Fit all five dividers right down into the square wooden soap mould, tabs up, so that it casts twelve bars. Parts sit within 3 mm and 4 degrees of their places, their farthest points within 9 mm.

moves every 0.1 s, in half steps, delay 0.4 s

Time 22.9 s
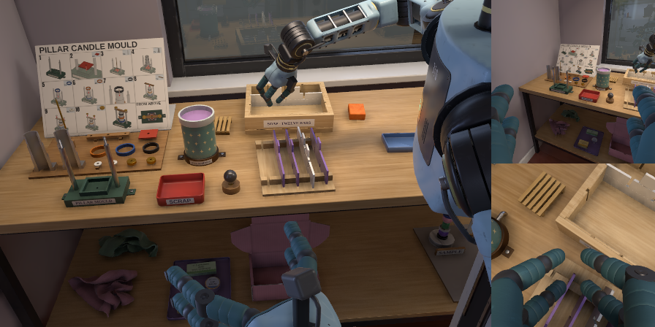C534 R512631522474586543585499553014t519485631i519515631m481515631r481485631e601570518 L495585325454508588589503546112t519566631i519434631m481434631r481566631e580621302

R477498412500542500500
R483498427500534500500
R487500444500526500500
R493500464500518500500
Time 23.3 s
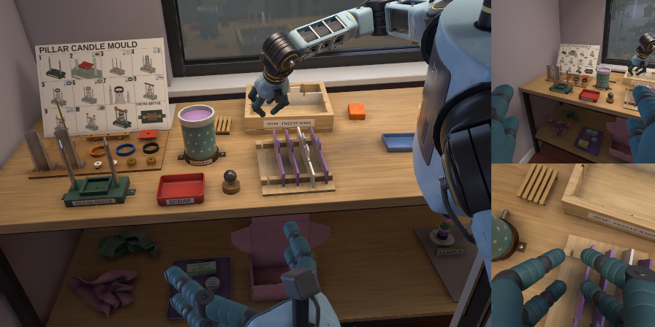C534 R508631506486586548596500528014t519485631i519515631m481515631r481485631e584575517 L495585325454508588589502546112t519566631i519434631m481434631r481566631e580621302

R497500481
hold
hold
hold
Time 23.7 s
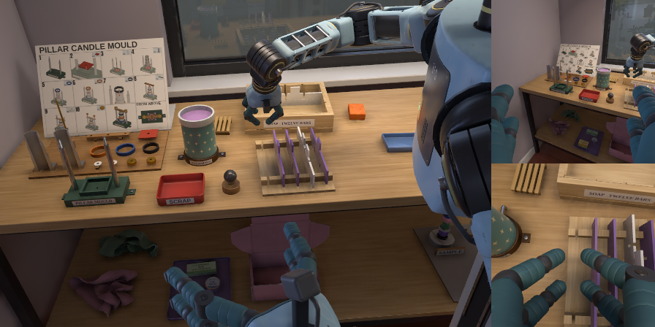C534 R505631494496586550600500510014t519485631i519515631m481515631r481485631e570579512 L495585325454508588589502546112t519566631i519434631m481434631r481566631e580621302

hold
hold
R503500501
R502502503
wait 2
R503500501
hold
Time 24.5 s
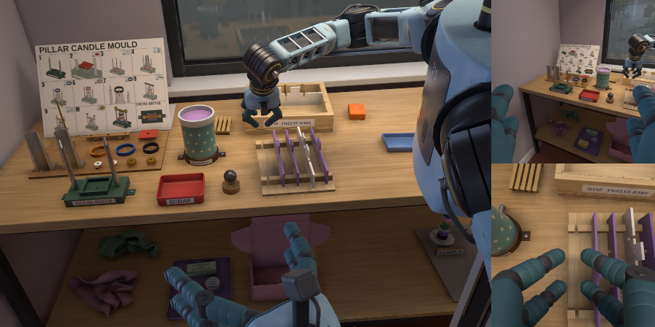C534 R504631493497586550600500506014t519485631i519515631m481515631r481485631e567580510 L495585325454507588589502546112t519566631i519434631m481434631r481566631e580621302

hold
B496498500
B485494499
B470488498
R511496502499500503500 B456484498
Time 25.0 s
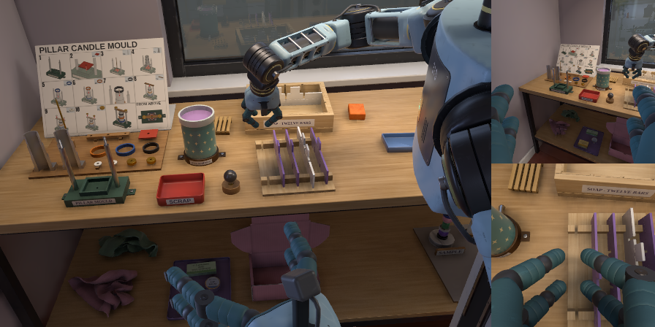C534 R504631493497586550600499507014t519485631i519515631m481515631r481485631e568580510 L495585325454507588589502546112t519566631i519434631m481434631r481566631e580621302

B450481498
B450481498
B459484498
B472490499
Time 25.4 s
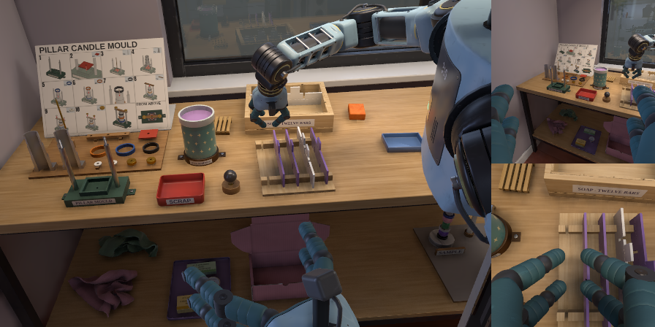C534 R512632494498586550600499506014t519485631i519515631m481515631r481485631e574580511 L502585326454508589589502546112t519566631i519434631m481434631r481566631e586621303

hold
hold
hold
hold
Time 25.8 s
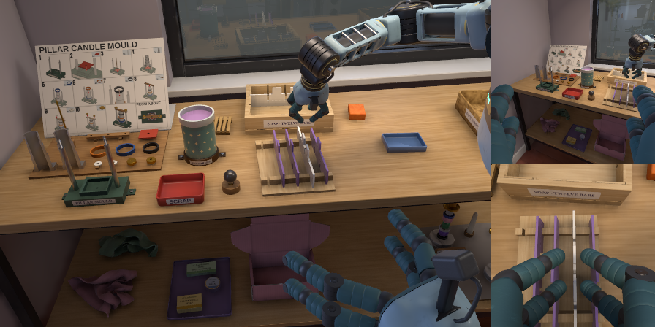C534 R536631496497586550600501506014t519485631i519515631m481515631r481485631e596580513 L525584328454507589589503545112t519566631i519434631m481434631r481566631e607621304

hold
hold
hold
hold
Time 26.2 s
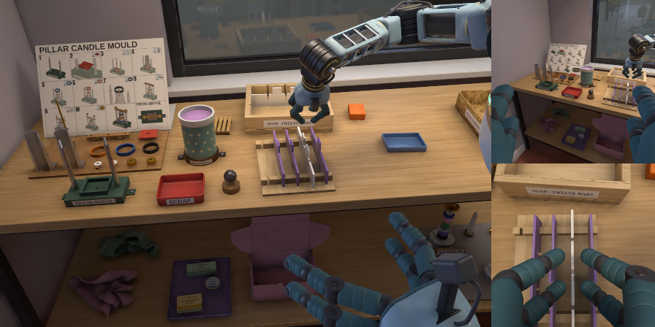C534 R534632496497586550600500506014t519485631i519515631m481515631r481485631e599580513 L524585328454508589589502545112t519566631i519434631m481434631r481566631e609621304

R500502500
R500512500
R501526502
R498546501
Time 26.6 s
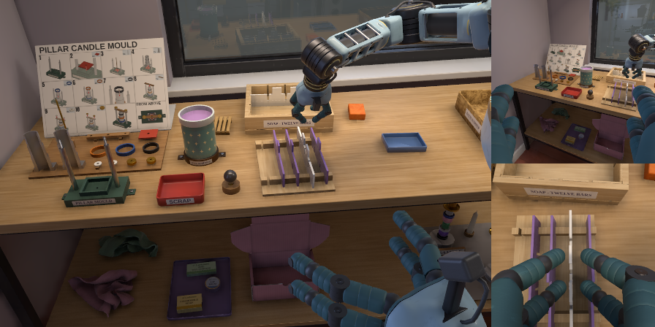C534 R536631496497586550600500506014t519485631i519515631m481515631r481485631e599580513 L525584328454507589589503545112t519566631i519434631m481434631r481566631e610621304

R498564501
R498578501
R498586501500500500500
R500582500
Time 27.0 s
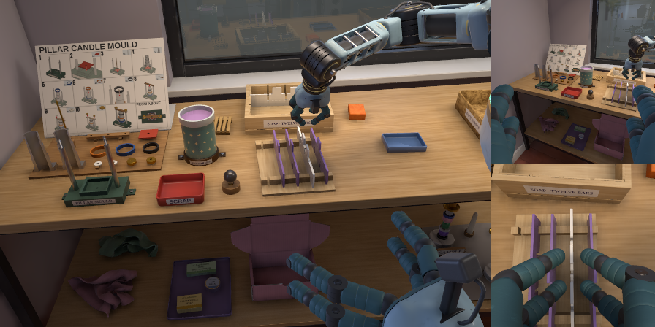C534 R535634496497586550600500506014t519485631i519515631m481515631r481485631e599581513 L525585328455507589589502545112t519566631i519434631m481434631r481566631e610621304

R502574499
R503556501
R503540501
hold
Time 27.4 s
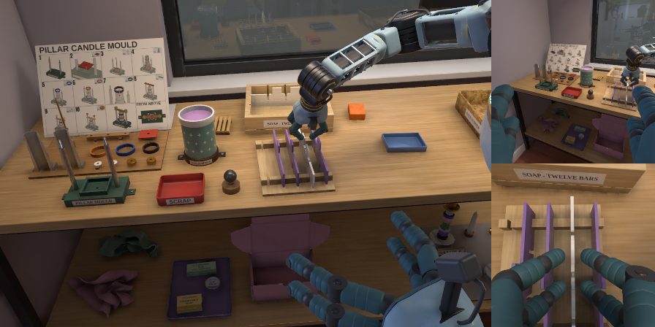C534 R535646496498586550600500505014t519485631i519515631m481515631r481485631e598585511 L525585328454508589589502545112t519566631i519434631m481434631r481566631e610621304

hold
R502502499
hold
hold
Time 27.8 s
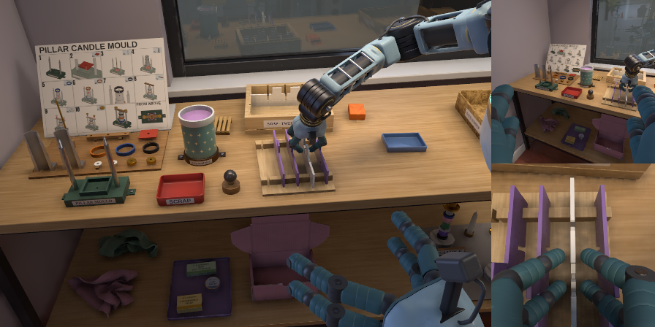C534 R535655496498586550600500505014t519485631i519515631m481515631r481485631e598589509 L525585328454508589589502545112t519566631i519434631m481434631r481566631e610621304

Rt500506500i500495500m500496500r500505500
hold
Rt500506500m500496500r500505500
Rt500506500i500495500m500496500r500505500
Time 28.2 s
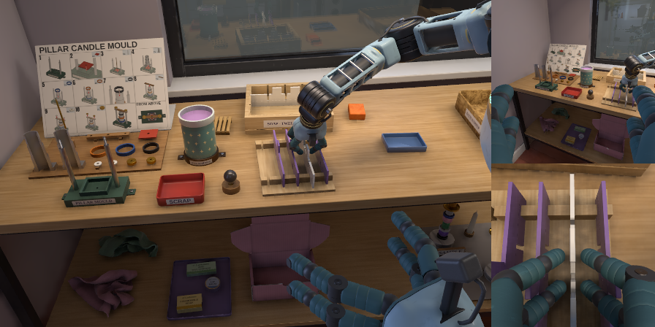C534 R535656496497586550600500506014t519485631i519515631m481515631r481485631e598589509 L525585328454507589589502545112t519566631i519434631m481434631r481566631e610621304

Rt500506500i500495500m500496500r500505500
Rt500501499i500500499m500496500r500505500
Rt500507496i500490495m500491496r500509496
Rt500518489i500473484m500475485r500524485
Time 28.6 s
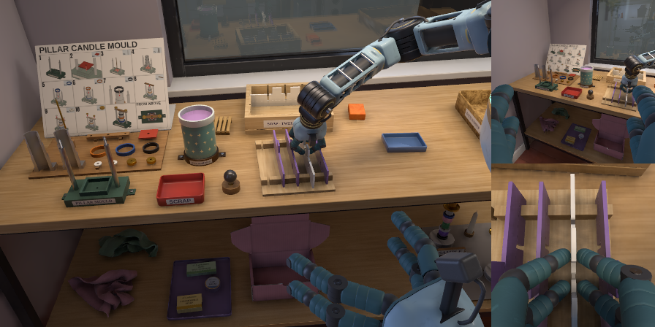C534 R535656496497586550600500506004t519491631i519511631m481511631r481490631e598589509 L525585328455507589589502545112t519566631i519434631m481434631r481566631e610621304

Rt500527482i500461471m500463472r500537471
Rt500528480i500459467m500461468r500539467
Rt500528481r500538468
Rt500527482
hold
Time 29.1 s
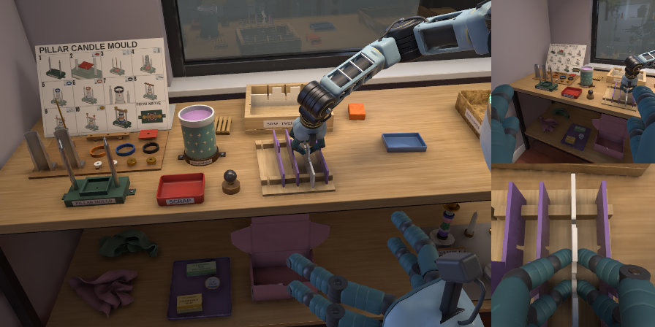C534 R534656496497586550600500506000t519494630i519509631m481509631r481494631e598589509 L525585328454507589589502545112t519566631i519434631m481434631r481566631e610621304

hold
R503480501
R503458501
R503426501
R503400501500498500500
R499386510500492500500
R498386523502486499500
R497410543502472499500
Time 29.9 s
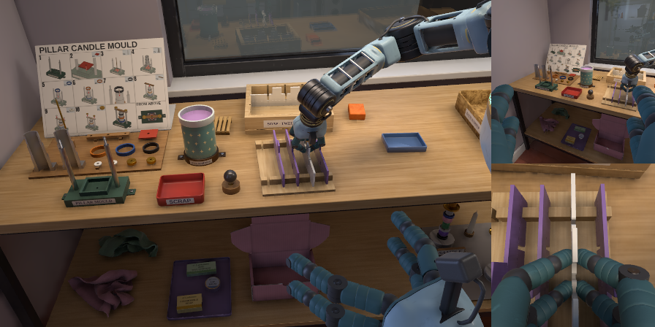C534 R535654496497586550600500506000t519495630i519509630m481508630r481494630e598588510 L525585328455507589589502545112t519566631i519434631m481434631r481566631e610621304

R497438560502462499500
R495468573502454499500
R496484577503450501500
R495490580503448501500
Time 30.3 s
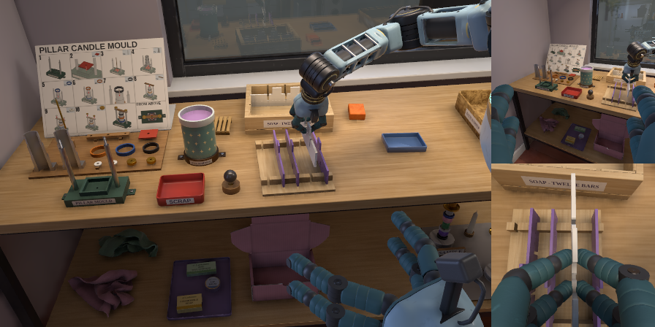C534 R534637497495586550600500509000t519495630i519509630m481508630r481494630e600582513 L525585328455507589589502545112t519566631i519434631m481434631r481566631e610621304

R495492580501448502500
R495494580501448502500
R494494581502448503500
R494494581502448503500
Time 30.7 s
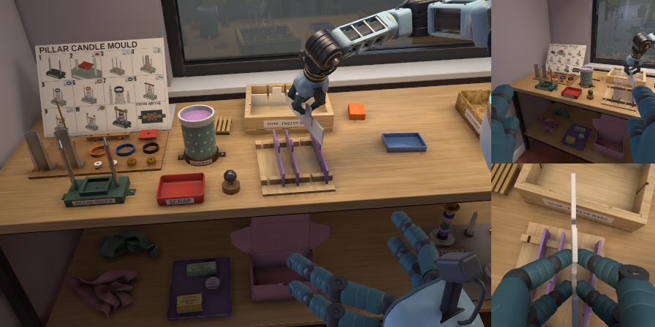C534 R533630508485586548595499531000t519495630i519509630m481508630r481494630e609577517 L525585328455507589589502545112t519566631i519434631m481434631r481566631e610621304

R493494579502448503500
R494494578501448502500
R494494578501446502500
R495494580501446502500
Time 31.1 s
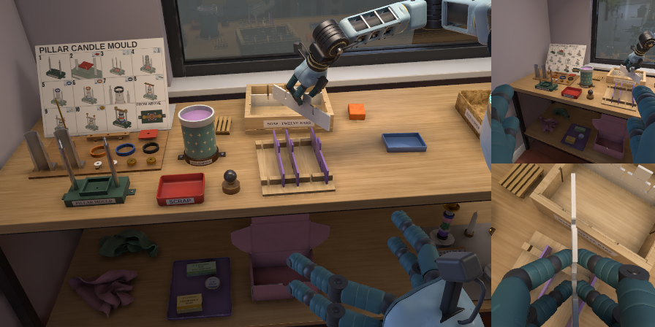C534 R532629520471586542582499557000t519495630i519509630m481508630r481494630e620573520 L525585328455507589589502545112t519566631i519434631m481434631r481566631e610621304

R494494581502448503500t500526483r500538467
R494494581502448503500
R494494581502448503500
R494496581502448503500
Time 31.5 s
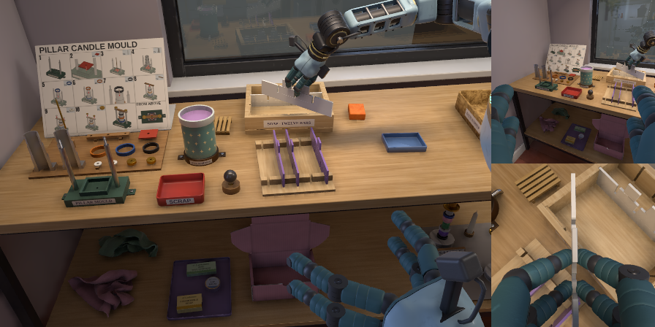C534 R530628533460586533562499578000t519495630i519509630m481508630r481494630e628571520 L525585328455507589589502545112t519566631i519434631m481434631r481566631e610621304

R493500579502448503500
R493510572502452503500
R493520562502458503500
R496530544501470502500
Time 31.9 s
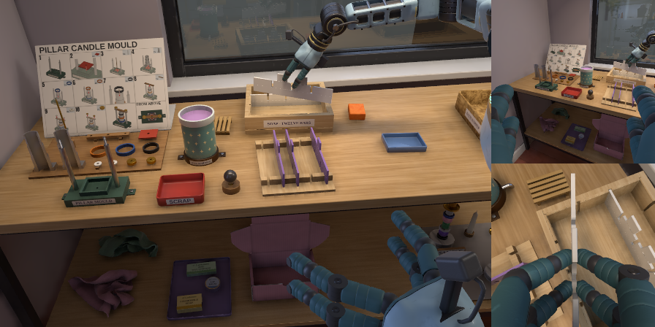C534 R528628546451585520537500593000t519494630i519509630m481508630r481494630e630570520 L525585328455508589589503545112t519566631i519434631m481434631r481566631e609621304

R498532526501482502500m500461467
R502524511
R502512503503496501500
R503504498
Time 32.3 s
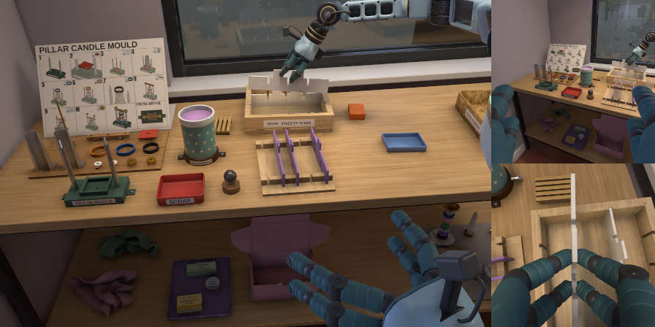C534 R527629558447584506511500599000t519494630i519509630m481508630r481494630e624572520 L525585328454508589589503545112t519566631i519434631m481434631r481566631e610621304

hold
hold
R502498499
R502500499
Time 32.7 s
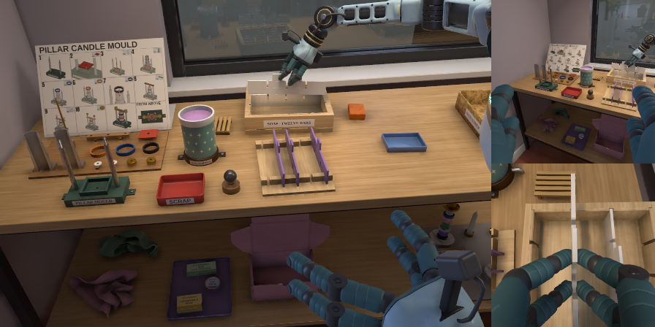C534 R526634561446584502503500600000t519494630i519509630m481508630r481494630e620575520 L525585328454508589589503545112t519566631i519434631m481434631r481566631e610621304

R502504496504500499500
R503510493
R504518495
R502522496
R502524499
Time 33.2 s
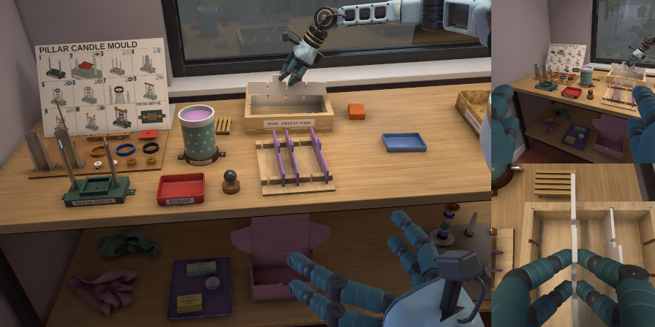C534 R526634561446584502502499600000t519494630i519509630m481508630r481494630e620575520 L525585328454508589589503545112t519566631i519434631m481434631r481566631e610621304

R502522499t500525484
R502518499
R502514499
R501512497
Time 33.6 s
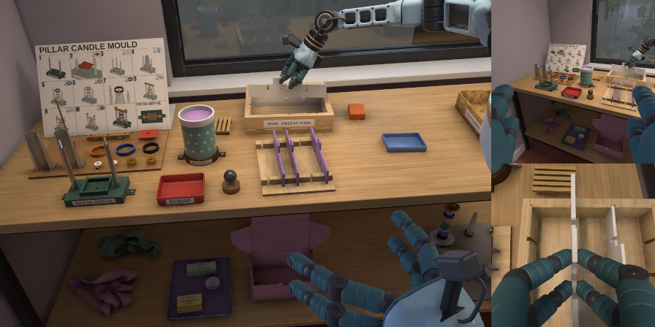C534 R527637561446584503502497600000t519494630i519509630m481508630r481494630e621575520 L525585328455508589589503545112t519566631i519434631m481434631r481566631e610621304

R503512498
R505512497
R508510497
R506510498502500499500
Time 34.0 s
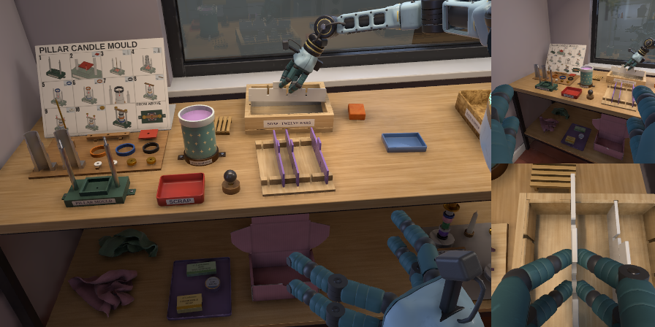C534 R527640561446584503502497600000t519494630i519508630m481508630r481494630e620577519 L525585328455508589589503545112t519566631i519434631m481434631r481566631e610621304

R503508498501500497500
R501508497e488496501
R499506498499500496500
R500504500501500497500
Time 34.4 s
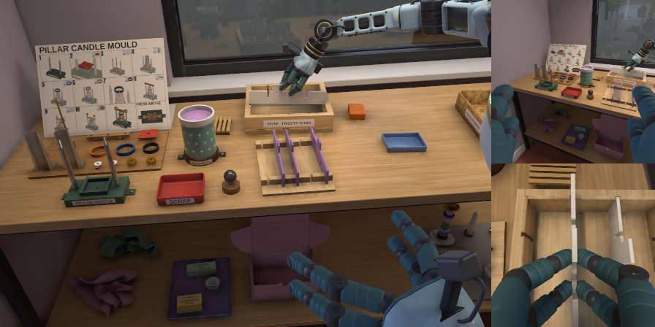C534 R527643560446584504503497600000t519494630i519508630m481508630r481494630e620577519 L525585328455508589589503545112t519566631i519434631m481434631r481566631e610621304

hold
R502498499
hold
hold
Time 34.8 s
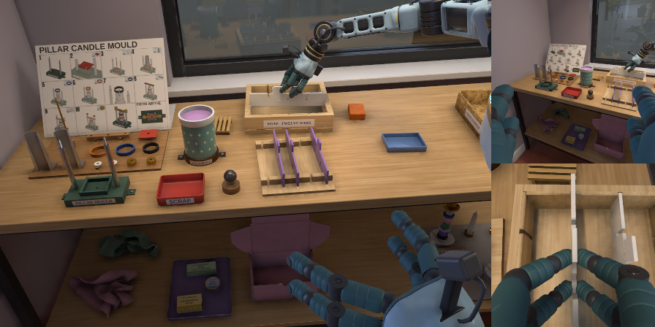C534 R527644560447585504502497600000t519494630i519508630m481508630r481494630e619577519 L525585328454508589589503545112t519566631i519434631m481434631r481566631e610621304

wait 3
R502496496
hold
hold
Rt500525485i500460466m500461466
hold
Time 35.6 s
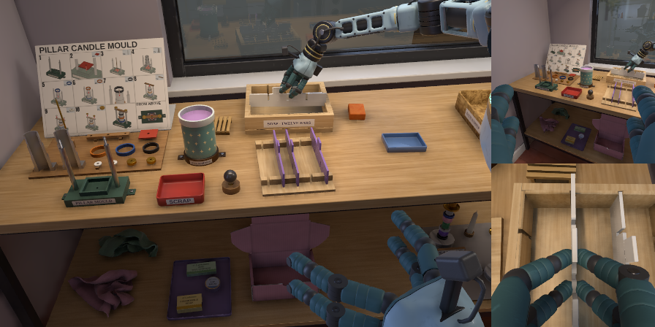C534 R527645561448585504503497600000t519494630i519508630m481508630r481494630e618577519 L525585328454508589589503545112t519566631i519434631m481434631r481566631e610621304

hold
R499506498501500497500
R497512499499500496500
R497520499
R499524498
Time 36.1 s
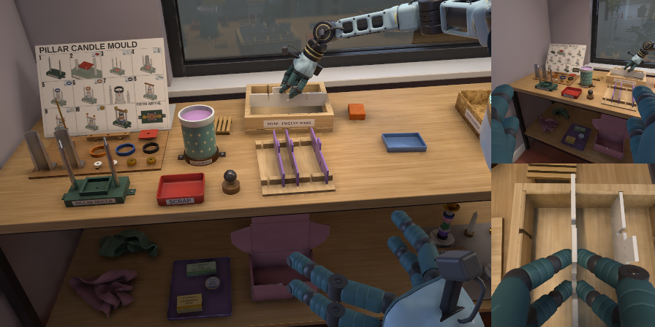C534 R527644560448585504503497600000t519494630i519508630m481508630r481494630e618577519 L525585328455508589589503545112t519566631i519434631m481434631r481566631e610621304

R501526497
R502526496
R503526498
R502522499
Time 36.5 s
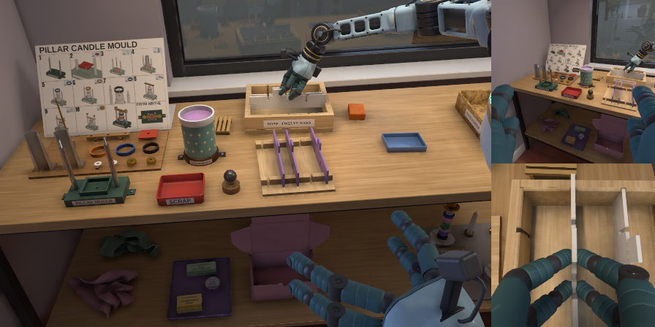C534 R527647560450586504502497600000t519494630i519508630m481508630r481494630e616578519 L525585328454508589589503545112t519566631i519434631m481434631r481566631e610621304

R501518497
R501512497
hold
R501502497
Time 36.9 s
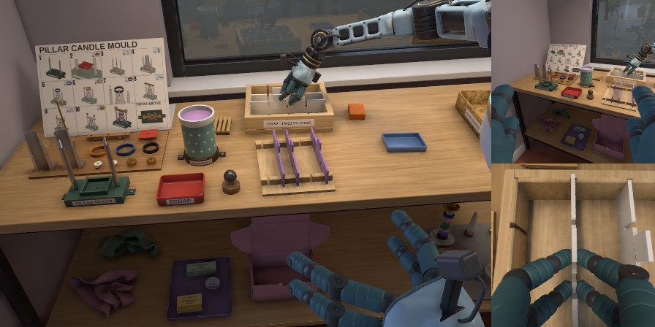C534 R527651560450586504502497600000t519494630i519508630m481508630r481494630e615579518 L525584328455508589589503545112t519566631i519434631m481434631r481566631e610621304

hold
hold
R502500499t500519490i500467478m500468477r500531477
R502498499t500507497i500488494m500488494r500512494
Rt500499500i500501500m500501500r500499500
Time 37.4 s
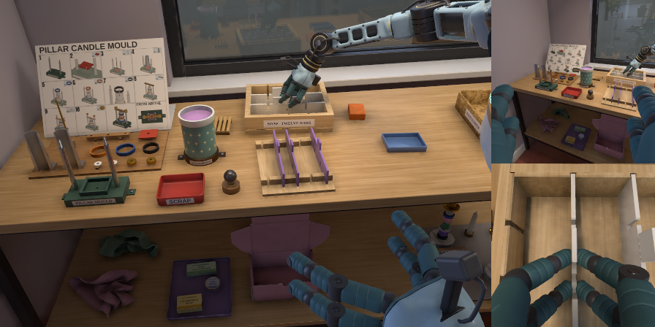C534 R527653560450586504503497600000t519494630i519508630m481508630r481494630e614581518 L525585328455508589589503545112t519566631i519434631m481434631r481566631e610621304

Rt500497500i500503500m500503500r500497500
Rt500495500i500504500m500504500r500495500
Rt500493500i500506500m500506500r500493500
R501498497t500494500
Ri500502500m500502500
hold
R502488499
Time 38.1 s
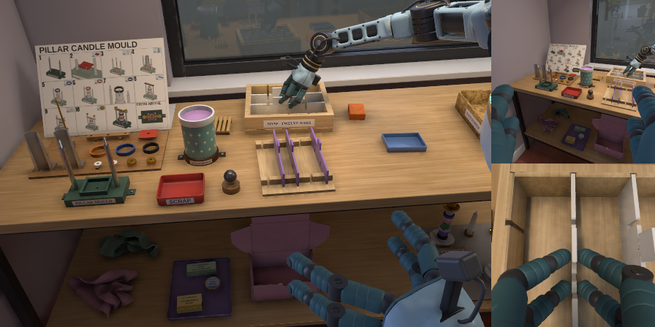C534 R527653560450586504502497600007t519490631i519512631m481512630r481490631e614581517 L525585328454508589589503545112t519566631i519434631m481434631r481566631e610621304

R502472499
R502446499
R503418498
R506404487500508500500
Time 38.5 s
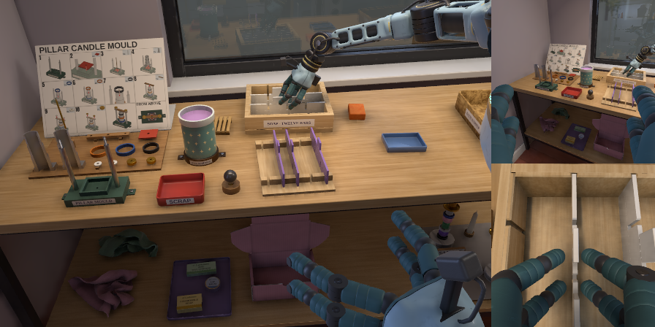C534 R527653560450586504502497600015t519485631i519516631m481515631r481485631e614581518 L525585328454508589589503545112t519566631i519434631m481434631r481566631e610621304

R511410466500520500500
R516432448500534500500
R519456435498542501500
R519472427499548503500
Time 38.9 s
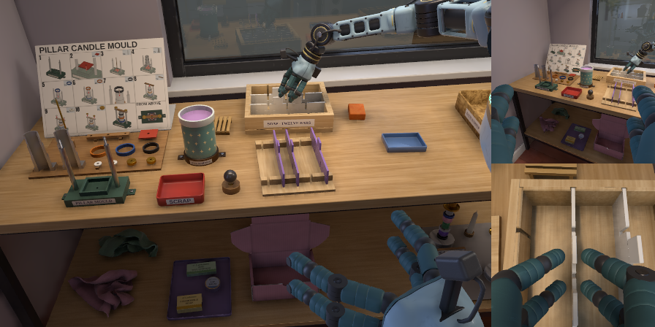C534 R527645560450586504503497600015t519485631i519516631m481515631r481485631e616578519 L525585328455508589589503545112t519566631i519434631m481434631r481566631e610621304

R521484423499550503500
R520490422499550503500
R520492422498550504500
R521492423498550501500
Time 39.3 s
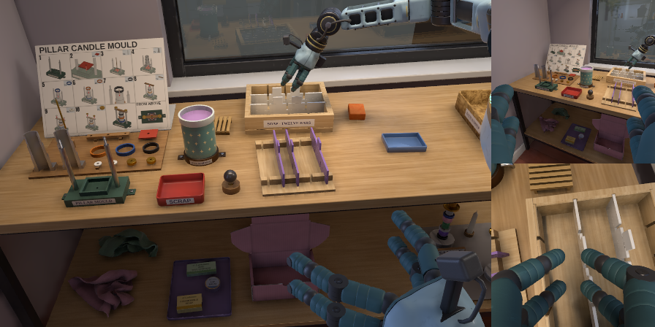C534 R529634553451586513520497598015t519485631i519516631m481515631r481485631e625572520 L525585328455507589589503545112t519566631i519434631m481434631r481566631e610621304

R521492423498552501500
R519492425498552501500
R519494425499552503500
R519494425499550503500
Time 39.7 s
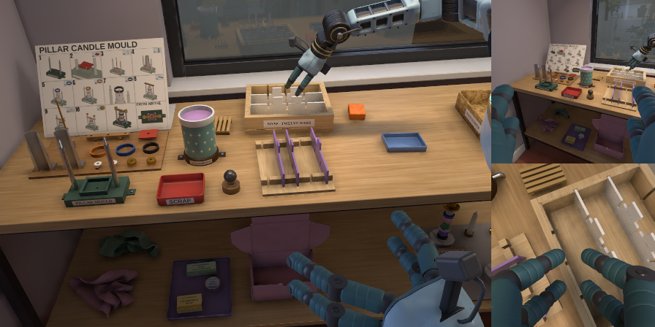C534 R532632541455586526546497589015t519485631i519516631m481515631r481485631e631570520 L525585328455508589589502545112t519566631i519434631m481434631r481566631e610621304

R519494425499550503500
R519492425498550501500
R519492425500552500500
R519492425500552500500
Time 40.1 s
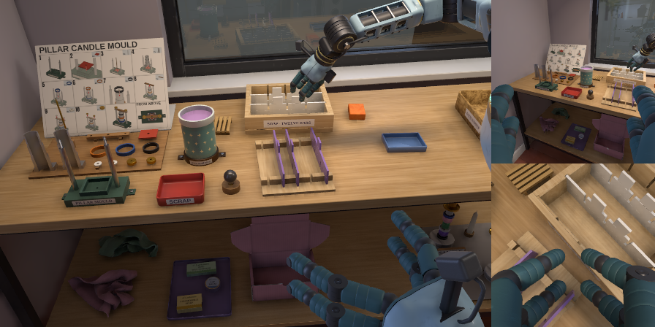C534 R535631529464585537569498572015t519485631i519516631m481515631r481485631e630570520 L525585328454508589589503545112t519566631i519434631m481434631r481566631e610621304

R519494425500552500500e438512493
R521496426500550500500e436512490
R521500426500550500500e432518485
R520508429500548500500e432524481
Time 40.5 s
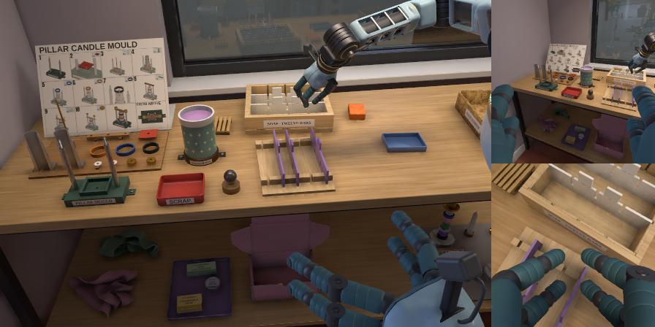C534 R538630517474585546586499550015t519485631i519516631m481515631r481485631e624572520 L525585328454508589589502545112t519566631i519434631m481434631r481566631e610621304

R517518436500544500500
R513528451500534500500
R509536470
R507532486500510500500
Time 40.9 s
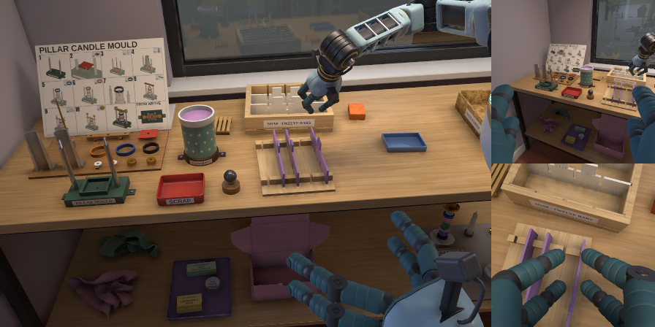C534 R542630506487585551597500525015t519485631i519516631m481515631r481485631e614575519 L525585328454508589589502545112t519566631i519434631m481434631r481566631e610621304

R506522494500504500500
hold
hold
hold
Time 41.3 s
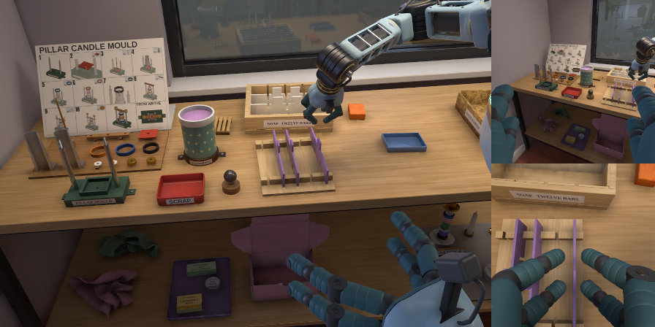C534 R544634498496585553600500507015t519485631i519516631m481515631r481485631e606579516 L525585328454508589589502545112t519566631i519434631m481434631r481566631e610621304

hold
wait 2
R501500502
hold
hold
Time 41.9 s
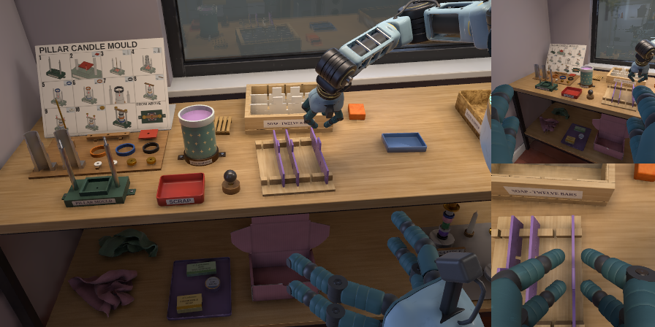C534 R544636498497585553600500506015t519485631i519516631m481515631r481485631e605580515 L525585328455507589589502545112t519566631i519434631m481434631r481566631e610621304

hold
R503510501
R503524501
R503542501
R501556502
R500560500
R502560499
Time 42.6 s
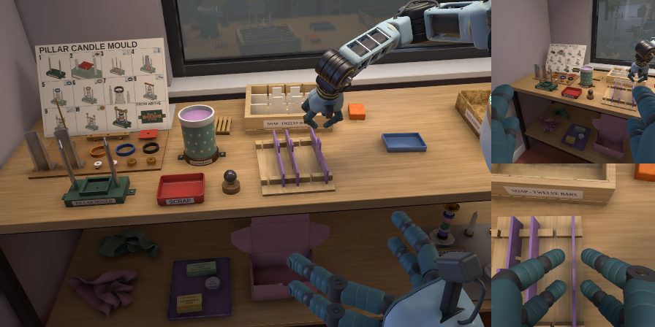C534 R544637498497585553600500506015t519485631i519516631m481515631r481485631e605580515 L525585328455507589589502545112t519566631i519434631m481434631r481566631e610621304

R502548499
R503534501
R502520499
R503508501
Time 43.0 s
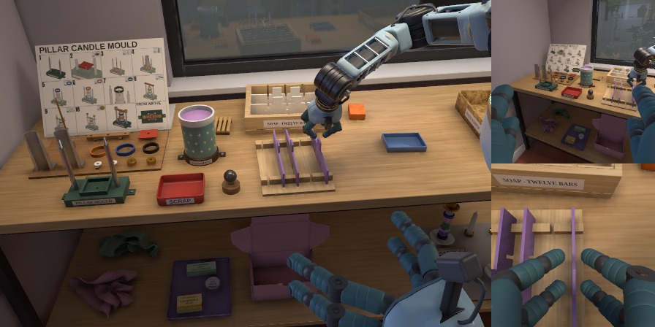C534 R544646498497585553600500506015t519485631i519516631m481515631r481485631e605583514 L525585328454508589589502545112t519566631i519434631m481434631r481566631e610621304

hold
hold
Rm500491499r500509499
Rm500486495r500515494
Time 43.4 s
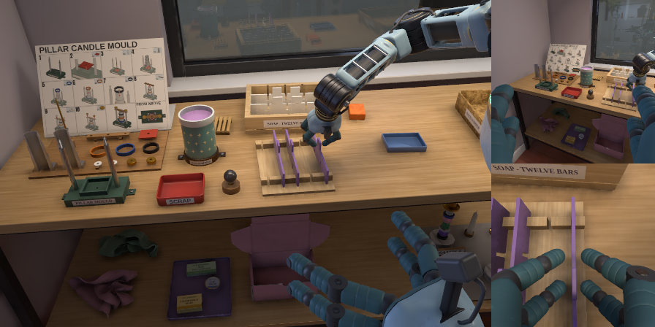C534 R544651498497585553600500506015t519485631i519516631m481515631r481485631e604586513 L525585328455508589589502545112t519566631i519434631m481434631r481566631e610621304

Rm500486495
Rm500488494r500512494
Rm500484492r500516492
hold
hold
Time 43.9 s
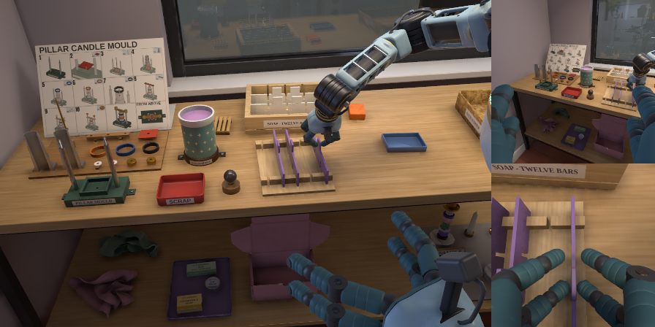C534 R544652498497585553600500506015t519485631i519516631m481509630r481491630e605586513 L525585328454507589589502545112t519566631i519434631m481434631r481566631e610621304

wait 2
R502480499
R502460499
R502428499
R501402502
R502386518
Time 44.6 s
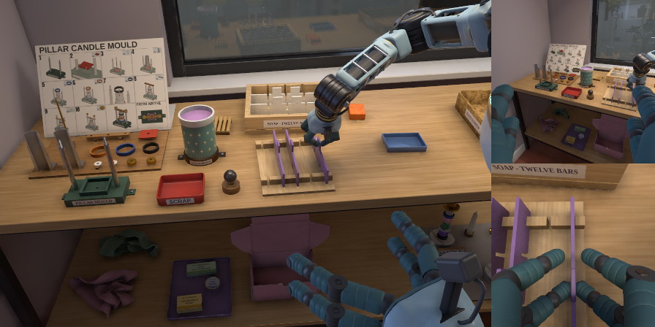C534 R544652498497585553600500506015t519485631i519516631m481508629r481492629e605586513 L525585328454507589589502545112t519566631i519434631m481434631r481566631e610621304

R502384539502502499500
R500406577
R500434608504504499500
R500462634
